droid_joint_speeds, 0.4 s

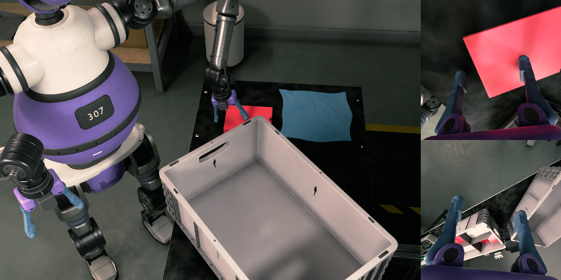R joints 94 41 -67 87 92 -115 48, 520 -262 496, 0 0 -100, 0 100 0, 100. L joints 44 87 -116 115 16 -38 32, 193 487 31, 16 16 -97, 69 69 23, 100. Torso joints 305. Camera 1204 -295 1396, -54 36 -76, 61 79 -5

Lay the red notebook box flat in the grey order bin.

[0.00, 0.01, 0.00, 0.01, 0.00, 0.00, 0.00, 0.00, -0.02, 0.00, 0.00, 0.09, -0.10, -0.06, 0.01, 0.00, -0.001]
